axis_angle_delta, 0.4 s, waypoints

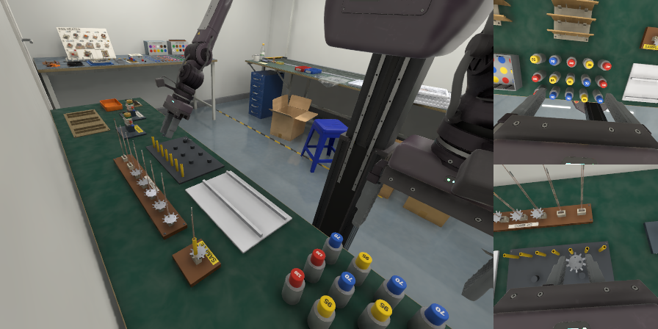R 400 -483 82, 53 0 -85, -1 -100 0, 35. L 406 238 217, 0 0 -100, 0 -100 0, 110. Base. Camera 673 229 430, -57 -61 -54, -75 65 6

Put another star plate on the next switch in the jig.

right position: 12.0 4.2 10.1; rotation: 0.24 0.97 0.08 0.3; gripper: 2.2
left position: 0.0 0.0 0.0; rotation: -0.86 0.51 -0.10 0.1
base: 0.0 0.0 0.0
